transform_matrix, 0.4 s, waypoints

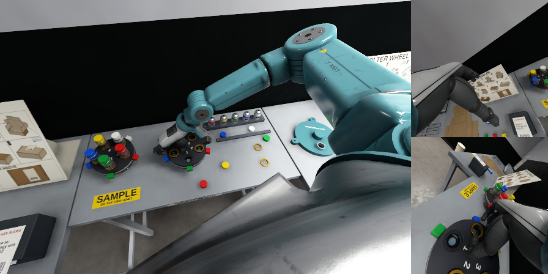R 419 -95 81, 0 0 -100, 33 94 0, 29, tips 16 17 107, 16 78 108, 7 44 68. L 446 351 528, 0 0 -100, -100 0 0, 96, tips 15 12 123, 21 -106 124, 4 -106 125. Base. Head -31 54. Camera 105 -38 587, 51 -31 -81, -52 -85 0
right matrix: -0.944 0.330 -0.001 0.419 0.330 0.944 0.000 -0.095 0.001 0.000 -1.000 0.081; gripper: 0.029; thumb: 0.016 0.017 0.107; index: 0.016 0.078 0.108; middle: 0.007 0.044 0.068
left matrix: 0.000 -1.000 -0.002 0.446 -1.000 0.000 -0.002 0.351 0.002 0.002 -1.000 0.528; gripper: 0.096; thumb: 0.015 0.012 0.123; index: 0.021 -0.106 0.124; middle: 0.004 -0.106 0.125
base: 0.000 0.000 0.000
head: -0.546 0.939

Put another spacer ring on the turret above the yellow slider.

right matrix: -0.929 0.369 0.002 0.394 0.369 0.929 0.000 -0.167 -0.002 0.001 -1.000 0.100; gripper: 0.030; thumb: 0.016 0.016 0.107; index: 0.016 0.077 0.108; middle: 0.007 0.044 0.074
left matrix: 0.000 -1.000 -0.002 0.446 -1.000 0.000 -0.002 0.351 0.002 0.002 -1.000 0.529
head: -0.543 0.938
